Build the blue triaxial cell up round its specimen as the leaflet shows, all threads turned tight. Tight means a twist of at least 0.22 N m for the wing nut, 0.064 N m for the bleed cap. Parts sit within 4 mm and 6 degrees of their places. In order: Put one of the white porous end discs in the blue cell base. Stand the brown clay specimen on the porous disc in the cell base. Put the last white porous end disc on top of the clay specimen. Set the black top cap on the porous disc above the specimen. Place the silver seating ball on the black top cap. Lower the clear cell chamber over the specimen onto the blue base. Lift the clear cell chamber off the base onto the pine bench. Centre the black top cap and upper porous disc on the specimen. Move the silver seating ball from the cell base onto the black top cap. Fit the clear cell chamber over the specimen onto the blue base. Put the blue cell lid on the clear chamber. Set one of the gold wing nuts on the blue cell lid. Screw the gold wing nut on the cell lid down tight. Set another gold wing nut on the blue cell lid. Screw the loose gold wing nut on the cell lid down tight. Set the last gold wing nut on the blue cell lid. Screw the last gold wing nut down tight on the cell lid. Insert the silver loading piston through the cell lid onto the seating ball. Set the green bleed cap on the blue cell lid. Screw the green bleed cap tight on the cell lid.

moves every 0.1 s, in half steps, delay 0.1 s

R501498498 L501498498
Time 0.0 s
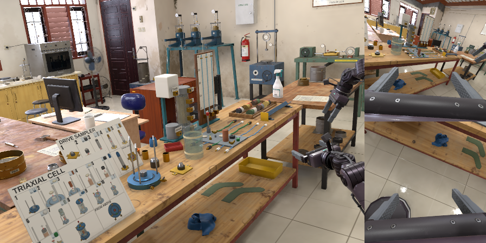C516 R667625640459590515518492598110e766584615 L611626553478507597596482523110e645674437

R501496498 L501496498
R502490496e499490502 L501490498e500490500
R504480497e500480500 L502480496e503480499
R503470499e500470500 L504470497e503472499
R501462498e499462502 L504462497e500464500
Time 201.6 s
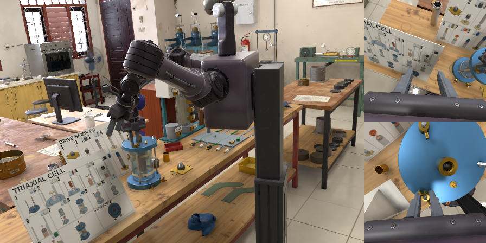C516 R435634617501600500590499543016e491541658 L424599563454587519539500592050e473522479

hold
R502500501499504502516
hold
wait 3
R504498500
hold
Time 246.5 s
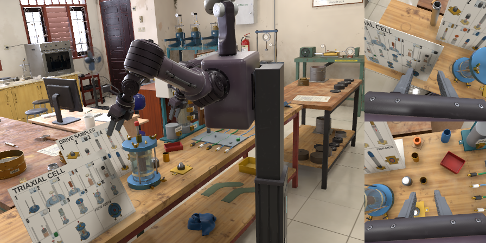C516 R482626692467590530568500573037e568547707 L424599563454587519539500592050e473522479

R572538572498528499500
R577538567498528499500
R581540565501528498500
R584538562501530498500e572536473
R587538557500530500500e569524465
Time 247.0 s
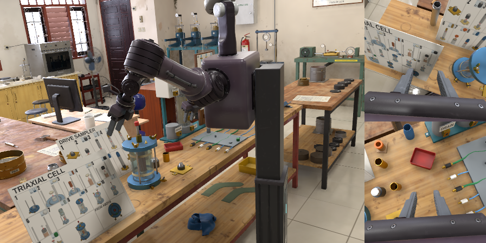C516 R503638711477590537585500553034e591561702 L424599563454587519539500592050e473522479

R590538552500528500500e570520461
R590538547500528500500e564522458
R590536547500528500500
R590538547500528500500
R591538546500528500500
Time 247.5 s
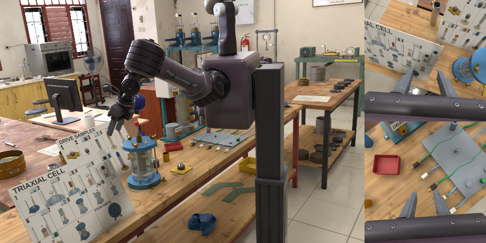C516 R527648726488591541596500528034e609566689 L424598563454587519539500592050e473522479

R591538546500528500500e536508463
R591538546500528500500e528514465
R592538544498528499500e524510472
R592538544498528499500e518504480
R591540543500528500500e513504484
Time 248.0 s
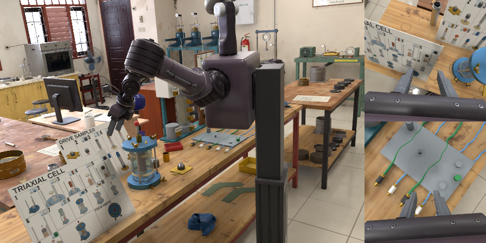C516 R553660739500591541600500501034e617568681 L424598563454587519539500592050e473522480

R589544542500526500500e508504490
R583548536500524500500e501504498
R566544529500520500500e495508504
R544534520500514500500
R522516510
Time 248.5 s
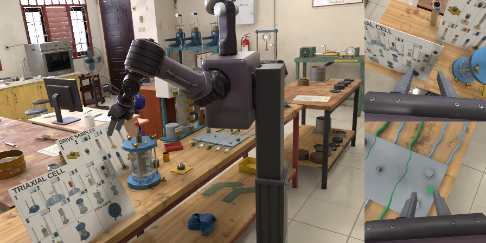C516 R574673750509592539598500479034e617570680 L424599563454587519539500592050e473522480

hold
R502498496
hold
hold
hold
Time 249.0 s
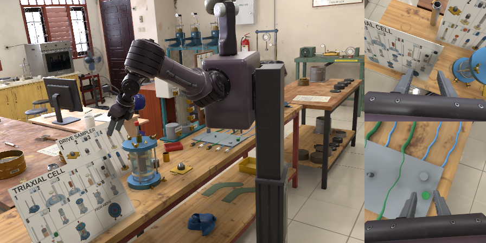C516 R576674751509591539597500477034e617570680 L424598563454587519539500592050e473522480

R500498496
R498498495
hold
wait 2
R501516498
R501534498
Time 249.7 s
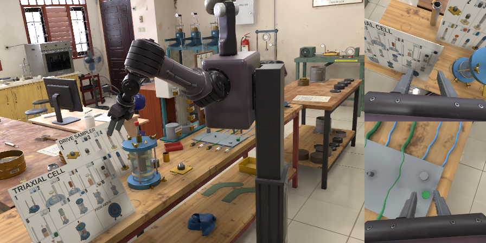C516 R575674750509591539597500477034e617570681 L424599563454587519539500592050e473522480

R501538498502502501500e486510513
R501534498
R500526500e475488529
R501518498e465466542
R500510496e475474529
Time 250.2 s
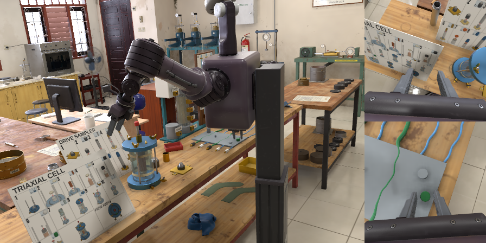C516 R575684751509591540597500477034e611568688 L424598563454587519539500592050e473522480

Re489490512
R502498496
R502498496500500500466
hold
hold
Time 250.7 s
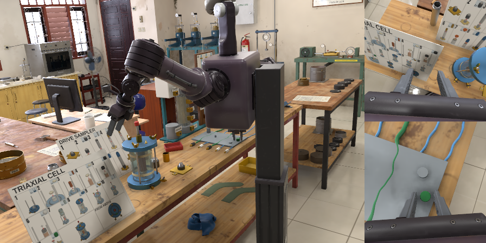C516 R575685750509591540597500477034e609566689 L424598563454587519539500592050e473522479

hold
hold
hold
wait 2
R498470495500498500500
R490442492500496500500
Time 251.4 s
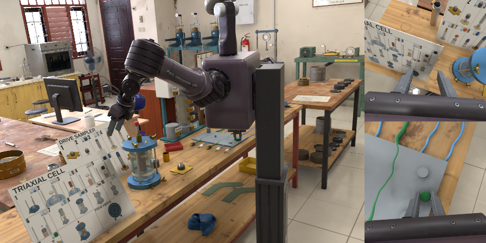C516 R575685750509591540597500477021e611566688 L424599563454587519539500592050e473522479

R469430481500490500500e528488474
R444430469500484500500e520492481
R426440460500480500500e507496492
R415454455500476500500e497496505
R408464452500472500500e485498515
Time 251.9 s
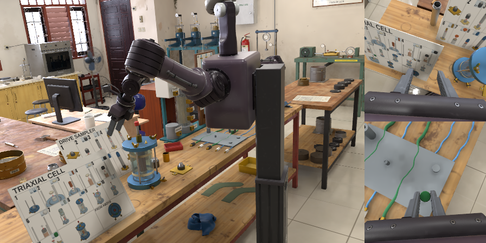C516 R562667743504591541600500490021e615563684 L424599563454587519539500592050e473522480

R408466452500472500500e477498521
R410466453500474500500e476498528
R411466451500474500500e465500531
R410466448500474500500e460500535
R412466449500474500500
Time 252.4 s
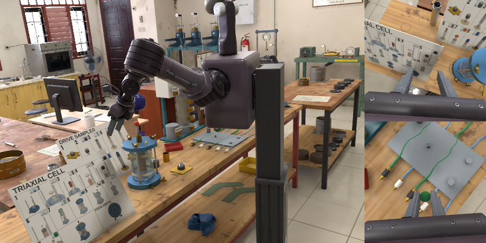C516 R536659730493591540599500516021e608563691 L424599563454587519539500592050e473522480

R411466451500474500500
R411468451500474500500
R412466449500472500500
R414466446499472502500
R415466442499474502500
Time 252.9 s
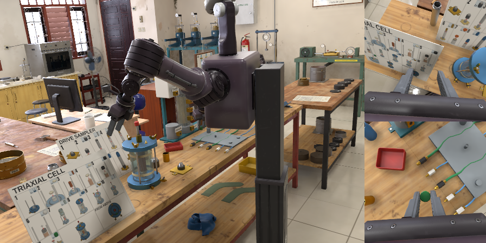C516 R511650717483591538591500541021e591560702 L424599563454587519539500592050e473522480

R418466437500474500500
R423466433500474500500
R427466430500474500500
R431466426500474500500e410472514
R434466420500474500500e407468508
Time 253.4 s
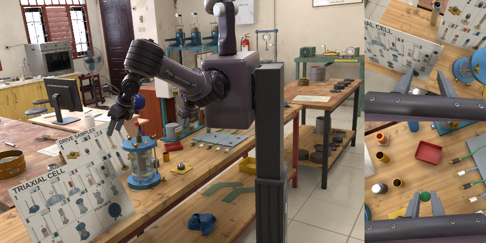C516 R489641699474591532578500562021e568554708 L424599563454587519539500592050e473522479

R441466417500472500500e410468501
R444468415498472499500e418474496
R447466414500474500500e414476489
R449468410499474502500e414472482
R449466410499474502500e419474478
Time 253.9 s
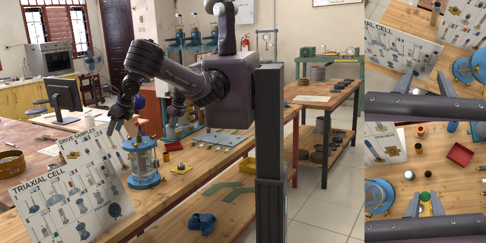C516 R473632676467591525560500580021e545546706 L424599563454587519539500592050e473522479

R450466409500474500500e418464471
R452468409500474500500e420458463
R451468411500472500500e428464460
R452474409500472500500e430474457
R453482408499472502500e432484453
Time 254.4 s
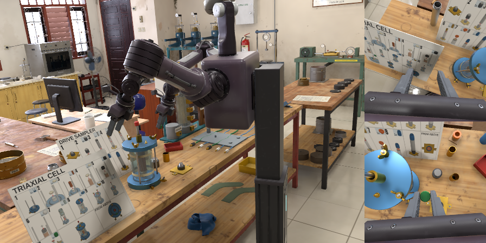C516 R457623648462591515535499594021e523536696 L424599563454587519539500592050e473522479

R450498409497472501500
R454514413498474499500
R465522431500480500500
R476522453499486502500
R489514478
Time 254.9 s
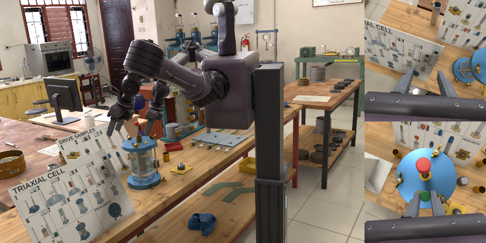C516 R446626628460592507515500599021e508538684 L423599563454587519539500592050e473522479

R499502497499498502500
hold
hold
hold
R503500499
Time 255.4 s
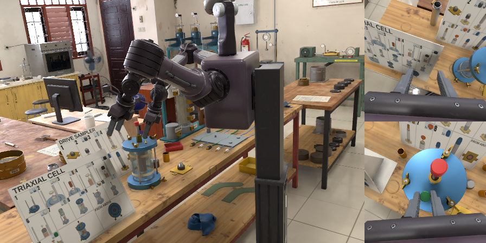C516 R445627627459591505514500599021e507538684 L424599563454587519539500592050e473522479

R504500500
R505500503
hold
hold
hold
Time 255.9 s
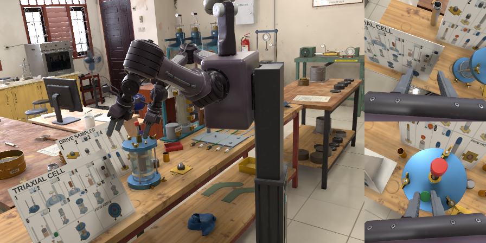C516 R445627627460591505514500599021e508539684 L424599563454587519539500592050e473522479

hold
R503502499
R504506502
R504510502
R504510502
R502508501502500501500
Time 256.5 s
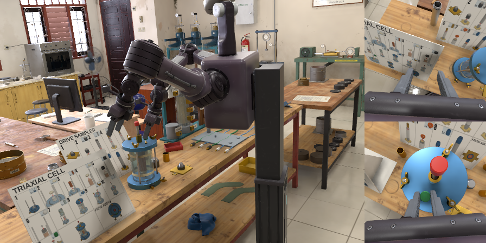C516 R446629627460591505514500599021e507540684 L424599563454587519539500592050e473522479

R502508501
R504510500
R504510500
R504508502500500500513
R503504499
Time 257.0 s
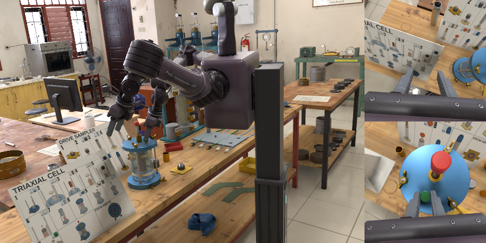C516 R445632627459591507514499599021e506541683 L424599563454587519539500592050e473522479

hold
hold
R502500501
hold
hold
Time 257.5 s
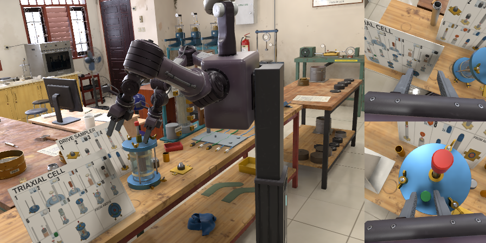C516 R445632627460591506514499599034e506541683 L424599563454587519539500592050e473522479

R504498502
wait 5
R503496504
hold
hold
hold
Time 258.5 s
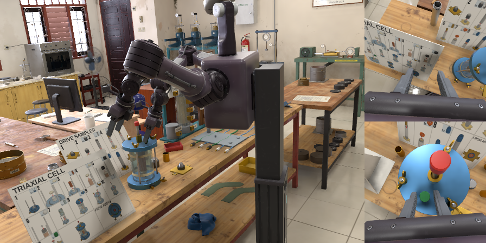C516 R445632627459591506514499599034e506541684 L424599563454587519539500592050e473522479

R503500499499498490497
R504502500497496480494
R504502500497496473500e486494483
R504502500495496468500
R503500499496494466500
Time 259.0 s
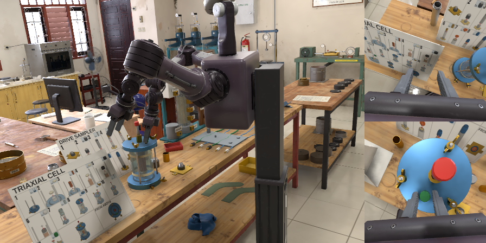C516 R446632627478597503511500599028e504540680 L424599563454587519539500592050e473522479

R504500500496494466500e475490463
R504498500497496473500e478478461
R504498500499498481490
R504498500499500490500
R504498502499510497500
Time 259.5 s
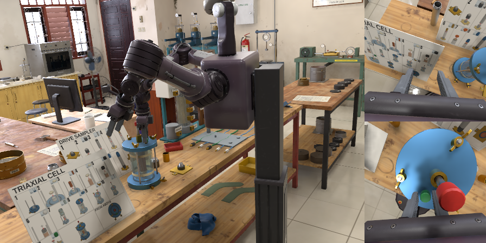C516 R446633627500600500507500600028e499538673 L424599563454587519539500592050e473522479

R503498504500546500500e497500496
R504500502500582500500e497500496
R504500500502598501500e496506498
R504500500500602500500e498504499
R504500500500602500495e497502496
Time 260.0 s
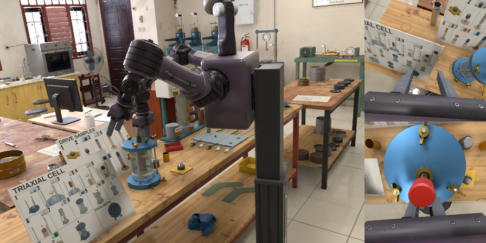C516 R446632627500600500571500570022e499538673 L424599563454587519539500592050e473522479

R504500500500594500510e497498494
R504500500500558500507
R504500500500510500500
R504500500500456500500
R502498501500416500500
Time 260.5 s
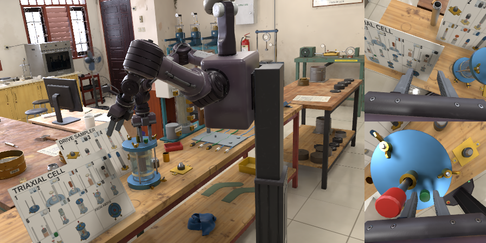C516 R446633627500600500589500546032e499537672 L424599563454587519539500592050e473522479

R502498501500400500500e500472484
R502498501500398500500
R504498502500400500500
R504498502500406500489
R504498502500442500500
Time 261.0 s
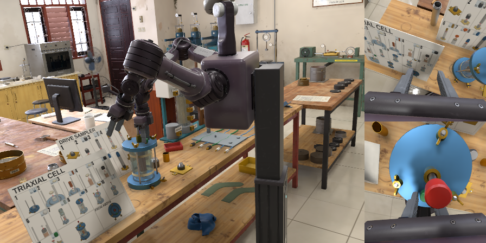C516 R446633627500600501515499599022e499530668 L424599563454587519539500592050e473522479

R502498501499490502500
R502498501499544502500e498510504
R502498501500584500496
R502498501500600500500
R502498501500602500500
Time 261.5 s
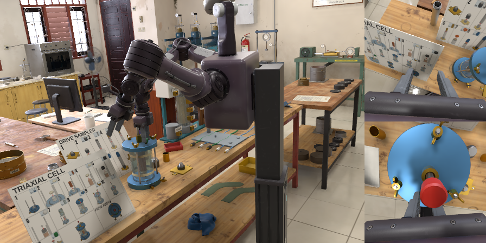C516 R446633627500600500556500583021e499533670 L424599563454587519539500592050e473522479

R502498501500602500500e497524510
R504498502499594502510
R504498502500556500507
R504498502500510500500
R504498502500458500500
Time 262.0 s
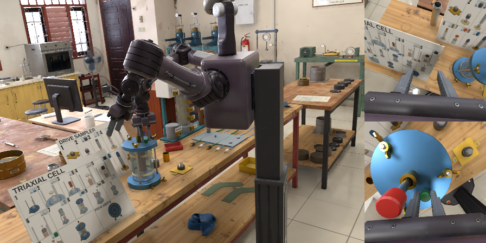C516 R446633627500600500594500534021e499538673 L424599563454587519539500592050e473522479

R504498502500416500500
R504498502500400500500e500472484
R503498499500398500500
R503498499500398500500
R503500499500406500489
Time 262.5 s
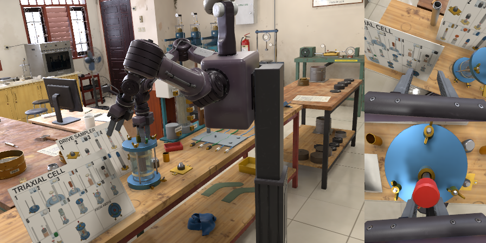C516 R446632627500600500532500595028e499531669 L424599563454587519539500592050e473522479

R504500502499444502500
R504500502499490502500
R502500501500542500500e497510501
R502500501500584500500
R502500501500600500500
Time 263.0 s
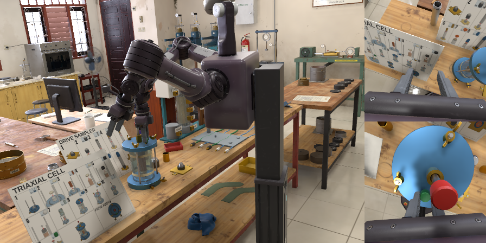C516 R446633627500600500539500592020e499531669 L424599563454587519539500592050e473522479

R504500502500602500500
R504500502499604502500e498526512
R504500502499596502510
R504500502500556500508
R504500502500510500500
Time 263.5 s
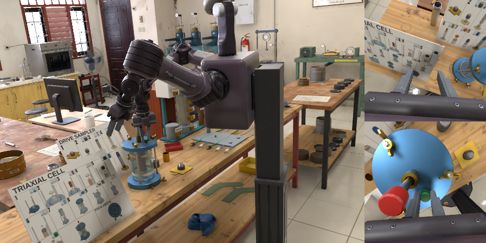C516 R446633627500600500594500533020e499538673 L424599563454587519539500592050e473522479

R504500502500458500500
R504498502500416500500
R503498499500400500500e500472484
R503498499500398500500
R503498499500398500500
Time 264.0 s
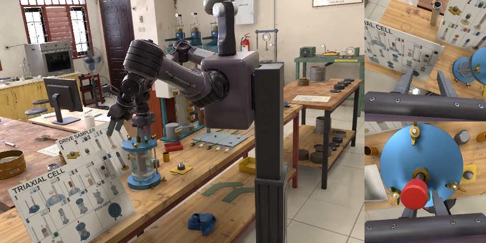C516 R446633627500600500550499586028e499532670 L424599563454587519539500592050e473522479

R502498501499404502489
R504498502499444502500
R504498502500490500500
R502498501500542500500e496508500
R502498501500584500500
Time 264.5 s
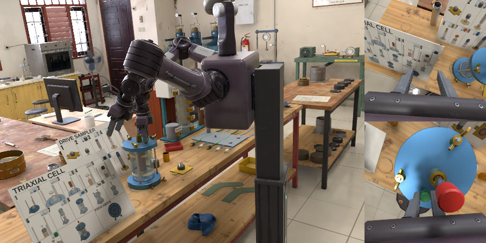C516 R446633627500600500522499598021e499530669 L424599563454587519539500592050e473522479

R502498501499600502500
R504498502499602502500
R504498502500602500500e497526510
R504498502500594500510
R504498502500558500507
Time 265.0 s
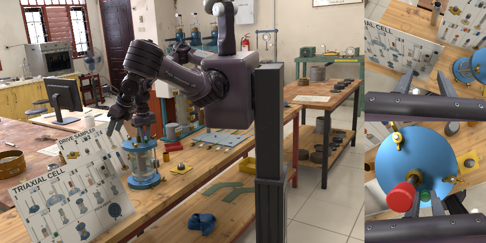C516 R446633627500600500592500540021e499537673 L424599563454587519539500592050e473522479

R504498502500510500500
R504498502500456500500
R503500499500416500500e499478486
R503500499500400500500
R503498499500398500500
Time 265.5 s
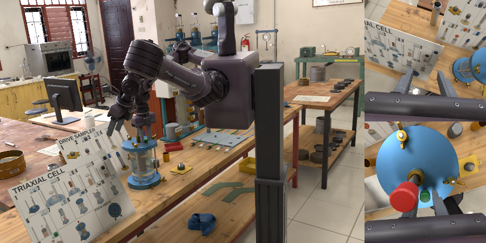C516 R446633627500600501566499576028e499534671 L424599563454587519539500592050e473522479

R504498500498400499500
R504498502500406500490e501474485
R504498502499444502500
R502498501499490502500
R502498501500542500500
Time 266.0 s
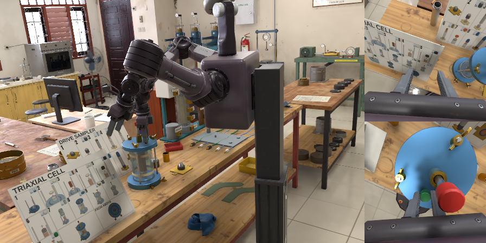C516 R446633627500600500510500600022e500529669 L424599563454587519539500592050e473522479

R502498501500582500495
R502498501500600500500
R502498501500602500500e497524510
R502498501499602502500
R504498502500596500500
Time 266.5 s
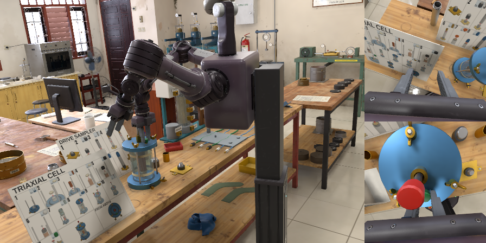C516 R446633627500600500583500555021e499536672 L424599563454587519539500592050e473522479

R504498502500560500500
hold
hold
hold
hold
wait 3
